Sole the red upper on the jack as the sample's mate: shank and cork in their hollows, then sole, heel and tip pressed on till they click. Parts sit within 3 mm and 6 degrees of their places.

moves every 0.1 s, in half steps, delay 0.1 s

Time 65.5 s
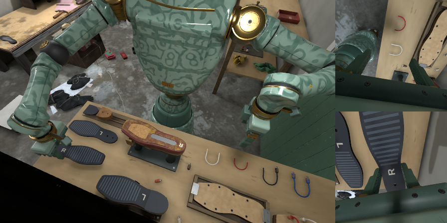C555 R406655312499600499492499400045e397599384 L569627317500600500467500406088e634583348

R534414505502432501500
R546420507499432502500
R558428508499432502500
R566436510502432501500
R574444510504432501500
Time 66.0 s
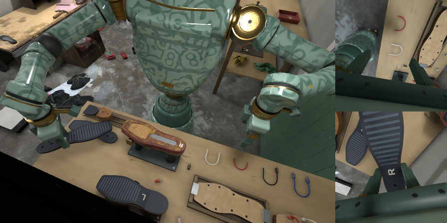C555 R417634313498600499552500414045e395591383 L569627317500600500467500406088e634583348

R580456510502434501500
R586462512502432501500
R590470513502432501500
R588476512501434502500
R590482513502434501500e536504467
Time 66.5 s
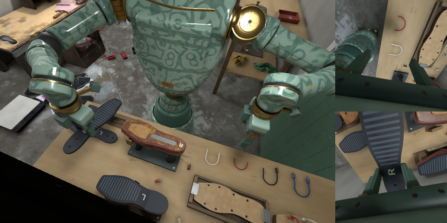C555 R439624316497600499592502461045e399586376 L569627317500600500467500406088e634583348

R590486513502432501500e543506464
R590490513504432501500e548508463
R592494513504434501500e548498463
R592498513502436501500e547494465
R590500513502436501500e553498467
